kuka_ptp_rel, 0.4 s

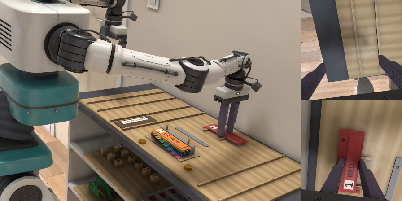R joints 79 29 -76 50 77 -90 -72, 617 -290 831, 0 0 -100, -100 -3 0, 36. L joints 101 45 -90 113 -80 94 -112, 410 179 953, 0 0 -100, 0 -100 0, 128. Torso joints 316. Base. Camera -401 -1131 1399, 58 73 -35, 80 -58 11

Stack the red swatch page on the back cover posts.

R: PTP_REL {A1 0.00, A2 -0.03, A3 -0.01, A4 -0.08, A5 -0.01, A6 0.01, A7 -0.05}
R: GRIP(22.3)
